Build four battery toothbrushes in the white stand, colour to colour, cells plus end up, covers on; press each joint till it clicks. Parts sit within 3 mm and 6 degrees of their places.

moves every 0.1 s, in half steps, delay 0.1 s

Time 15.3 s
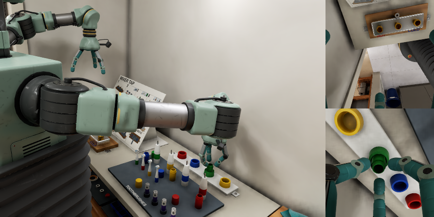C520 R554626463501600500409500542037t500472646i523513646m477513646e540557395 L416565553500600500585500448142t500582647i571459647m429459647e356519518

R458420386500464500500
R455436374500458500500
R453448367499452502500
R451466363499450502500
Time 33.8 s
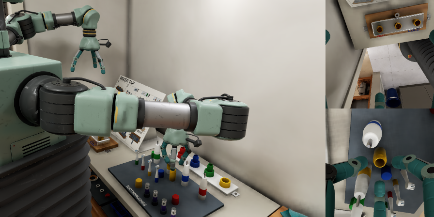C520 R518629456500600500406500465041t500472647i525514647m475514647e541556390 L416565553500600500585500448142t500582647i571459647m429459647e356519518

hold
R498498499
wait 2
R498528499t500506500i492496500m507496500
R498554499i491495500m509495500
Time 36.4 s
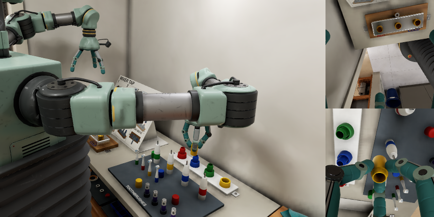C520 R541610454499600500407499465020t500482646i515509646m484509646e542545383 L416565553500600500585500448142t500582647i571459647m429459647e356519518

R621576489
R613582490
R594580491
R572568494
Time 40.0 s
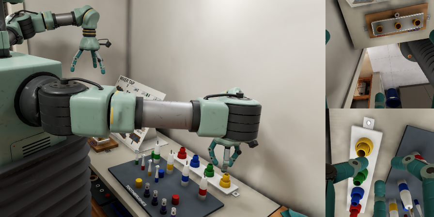C520 R555617440502600500407502463039t500473647i524514646m476514646e542549370 L416565553500600500585500448142t500582647i571459647m429459647e356519518

R389488391499496502500
R389502391500496503500
R387514390500496503500
R389522391500496503500
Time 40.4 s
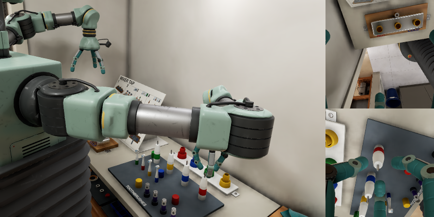C520 R540616425501600500408501461039t500473647i524514646m476514646e539549353 L416565553500600500585500448142t500582647i571459647m429459647e356519518

R389532394499496502500
R394542398499496502500
R411548415499496502500
R431548436
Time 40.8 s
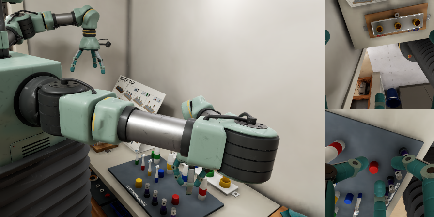C520 R522623408501600500409501459039t500473647i524514646m476514646e535552339 L416565553500600500585500448142t500582647i571459647m429459647e356519518

R456534462
R477518480
R490506493
hold
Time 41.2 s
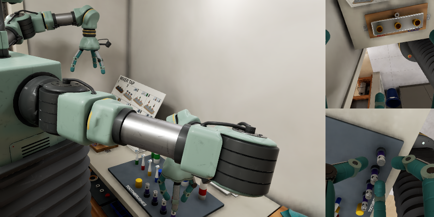C520 R517628403500600500409500458039t500473647i524514646m476514646e533552336 L416565553500600500585500448142t500582647i571459647m429459647e356519518

hold
hold
R498520499t500508500i493496500m506496500
R498540499t500512500i490494500m509495500
R497542498t500512500i490494500m509495500
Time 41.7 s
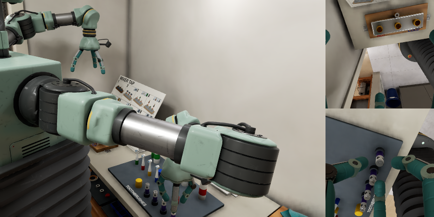C520 R517629403500600500409500459033t500476647i521512647m478512646e534553337 L416565553500600500585500448142t500582647i571459647m429459647e356519518

R498530499t500505500i495498500m509495500
R498514499t500504500i495498500m504498500
Ri497498500m504498500
Rt500504498i495497498m502498498
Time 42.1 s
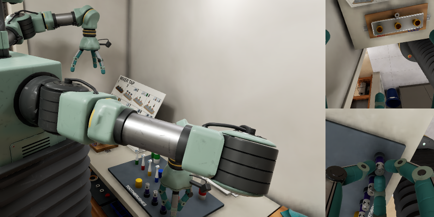C520 R517634403500600500409500458014t500485647i513508647m487508646e534554338 L416565553500600500585500448142t500582647i571459647m429459647e356519518

Rt500501500i498499500m501499500
Rt500504498i495497497m504497498
R498494499t500507497i491494495m509495496
R498470499t500511495i487492492m513493493
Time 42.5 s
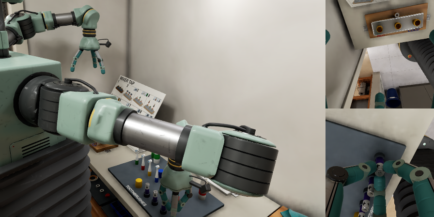C520 R517635403500600500409500458011t500487646i511507646m488507646e534554338 L416565553500600500585500448142t500582647i571459647m429459647e356519518

R500442503t500510495
R512410514i488493493
R528392529t500508496i489494494m511494494
R548390549m510495494
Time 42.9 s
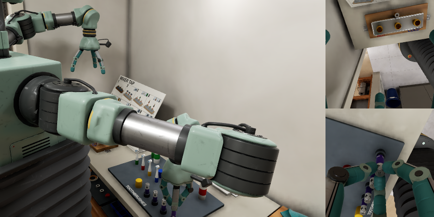C520 R519624405500600500409501459009t500488646i511506646m489506646e534552337 L416565553500600500585500448142t500582647i571459647m429459647e356519518

R565398566i490494494e520474553 Le507500500
R579414582t500507496
R588430589
R595446594
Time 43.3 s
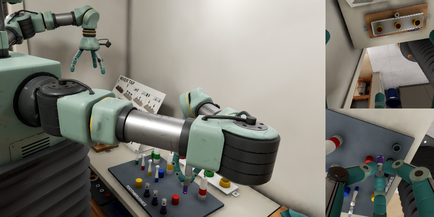C520 R529611414500600500409500458009t500488646i511506646m489506645e537548346 L416565553500600500585500448142t500582647i571459647m429459647e356519518

R597462598t500509496i488493494m511494494
R598476599i488493493
R600488600
R600502600
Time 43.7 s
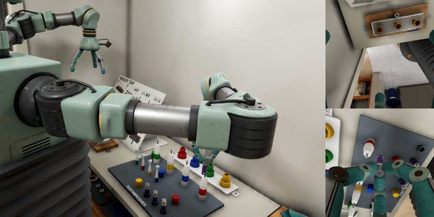C520 R546605431499600500409499458009t500488646i511506646m489506645e541545361 L416565553500600500585500448142t500582647i571459647m429459647e356519518

R598516599
R595538594
R585556587t500508496i489494494
R565568564
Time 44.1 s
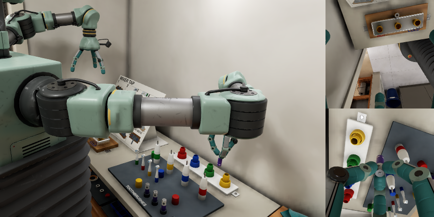C520 R560609445499600500409499458009t500488646i511506646m489506645e542546379 L416565553500600500585500448142t500582647i571459647m429459647e356519518

R542570541
R520550520m510495494
R508528509
hold
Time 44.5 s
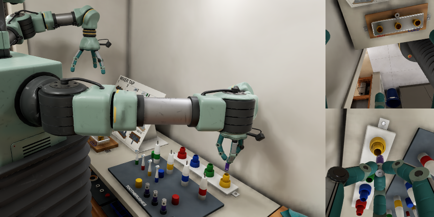C520 R567619452499600500409499458009t500488646i511506646m489506645e541550386 L416565553500600500585500448142t500582647i571459647m429459647e356519518

hold
hold
hold
R497500498500500497500
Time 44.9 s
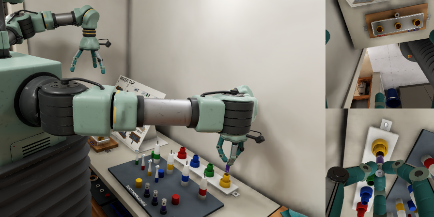C520 R568620452500600500409500458009t500488646i511506646m489506645e541551387 L416565553500600500585500448142t500582647i571459647m429459647e356519518

R497504498498500496500m511494494
R497510498
R496514499
R497514500
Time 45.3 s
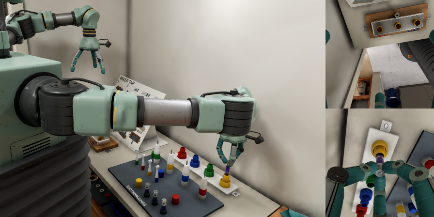C520 R568621452502600499409501458009t500488646i511506646m489506645e541552387 L416565553500600500585500448142t500582647i571459647m429459647e356519518

R497516500
R498522499
R497532498
R497536498
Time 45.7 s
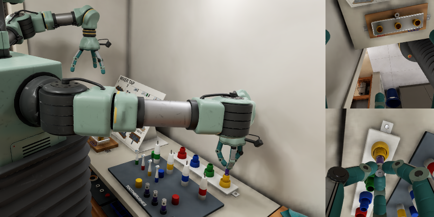C520 R568625452502600499409501459009t500488646i511506646m489506645e541553387 L416565553500600500585500448142t500582647i571459647m429459647e356519518

R496538499
R497532498
R497522498
R497512498
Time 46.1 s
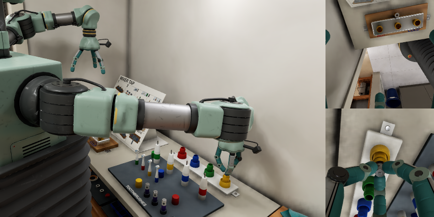C520 R568631452502600499409501458009t500488646i511506646m489506645e541556388 L416565553500600500585500448142t500582647i571459647m429459647e356519518

hold
hold
hold
Rt500506497i492495495m508496496
R498494499t500502499i497498499m503499499
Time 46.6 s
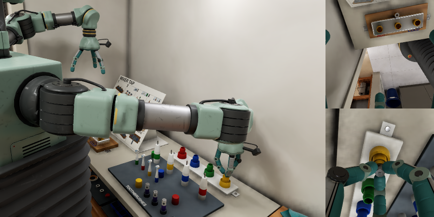C520 R568632452502600499409501458009t500488646i511506646m489506645e541557388 L416565553500600500585500448142t500582647i571459647m429459647e356519518

Rt500499500i501500500m499500500
R497490498t500498500i502501500m498501500
R490470493t500497500i503502500m497502500
R479444484t500496500i503502500m497502500
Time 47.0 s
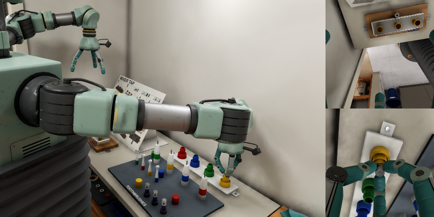C520 R568631452502600499409501458014t500485646i513508646m487507646e541556388 L416565553500600500585500448142t500582647i571459647m429459647e356519518

R454424468t500490500i509505500m492505500
R427416450
R403424432t500493500
R391436423m497502501
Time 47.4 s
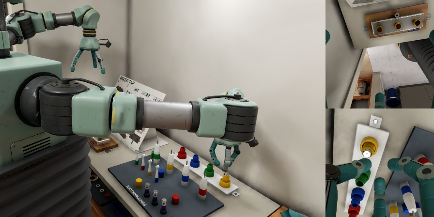C520 R559619446502600500409502458031t500476646i521512646m480512646e542550377 L416565553500600500585500448142t500582647i571459647m429459647e356519518

R383454417500500503500m498501501e497480415
R378468413
R375482411
R373492412
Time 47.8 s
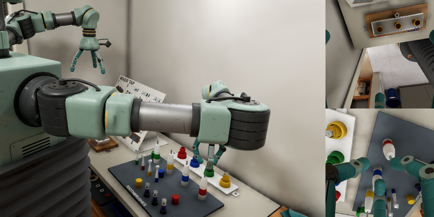C520 R538613431502600500409501459034t500475646i522513646m478513647e541548363 L416565553500600500585500448142t500582647i571459647m429459647e356519518

R373504412500500503500
R375518413
R381538415
R391556423
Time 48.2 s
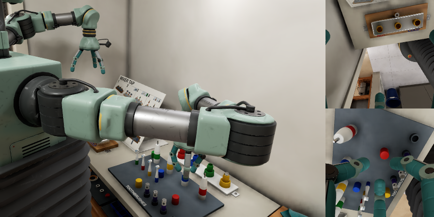C520 R521616420501600500409501459034t500475646i522513646m478513647e539550352 L416565553500600500585500448142t500582647i571459647m429459647e356519518

R416568442
R444570461500498503500
R468550479
hold
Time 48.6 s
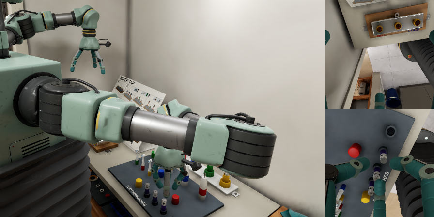C520 R510627412500600500409500458034t500475646i522513646m478513647e538554350 L416565553500600500585500448142t500582647i571459647m429459647e356519518

hold
hold
hold
R498520499t500503500i497498500m504498500
R498540499t500511500i490494500m510494500
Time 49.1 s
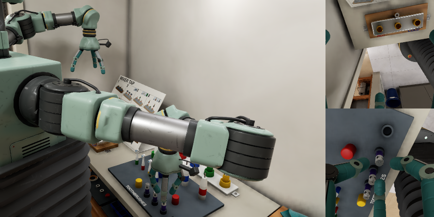C520 R509628412500600500409500458034t500475646i522513646m478513647e538554349 L416565553500600500585500448142t500582647i571459647m429459647e356519518

R498544499m510494500
R497530500t500501500i498499499m503498499
R498514499t500505498i493496497m508495496
R498504499t500501500i499499500m502499499
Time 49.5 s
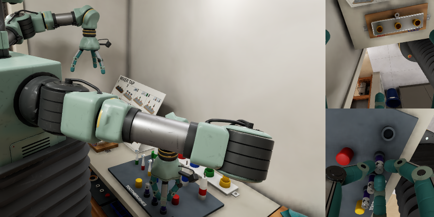C520 R509634412500600500409500458017t500483646i514508646m487507646e538557351 L416565553500600500585500448142t500582647i571459647m429459647e356519518

Rt500506499i493496498m507496498
Rt500508497i490494496m509495496
Rt500510495i487493493m512493493
R498494499
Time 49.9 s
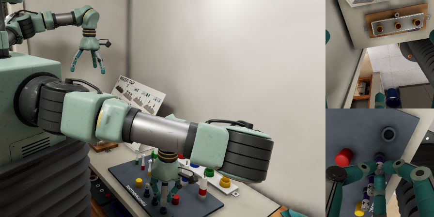C520 R509635412500600500409500458009t500486646i511506646m490506645e538557351 L416565553500600500585500448142t500582647i571459647m429459647e356519518

R498470499
R502444504e502476501
R521424526t500508496
R542420554
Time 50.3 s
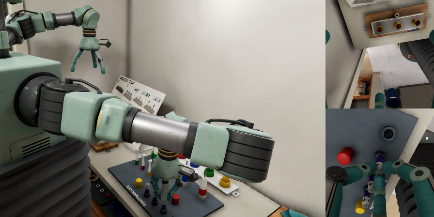C520 R510628413500600500409500458009t500486645i511506645m490505645e538554350 L416565553500600500585500448142t500582647i571459647m429459647e356519518

R563430582
R575444599
R584458608
R587468611
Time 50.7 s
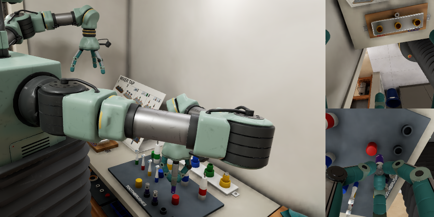C520 R520620425500600500409500458009t500486645i511507645m491505645e541551360 L416565553500600500585500448142t500582647i571459647m429459647e356519518

R589474612
R589480612
R590484613e500486610 Le507500500
R589488615
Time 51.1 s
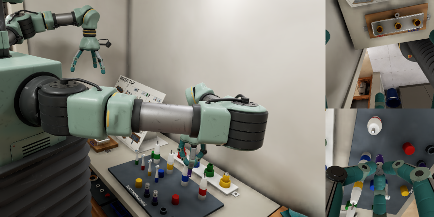C520 R534616442499600500409499458009t500486645i511507645m491505645e542549374 L416565553500600500585500448142t500582647i571459647m429459647e356519518

R591496616i489492493m510495494
R587504611
R575514594
R557522570
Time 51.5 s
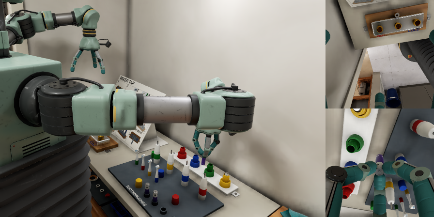C520 R549616460499600500409499458009t500486645i511506645m491505645e540548392 L416565553500600500585500448142t500582647i571459647m429459647e356519518

R536520542
hold
hold
hold
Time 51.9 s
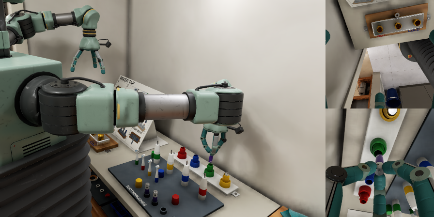C520 R555619468499600500409500458009t500486645i511506645m491505645e539550399 L416565553500600500585500448142t500582647i571459647m429459647e356519518

hold
hold
R496500499498500496500
R494504501496500492500
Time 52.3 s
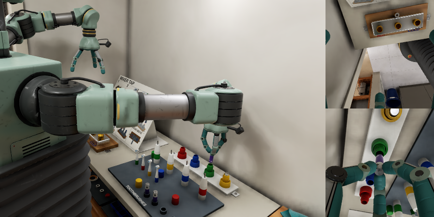C520 R555620468501600500409500458009t500486645i511506645m491505645e539550399 L416565553500600500585500448142t500582647i571459647m429459647e356519518

R494508501
R496512499
R497514498
R497518498
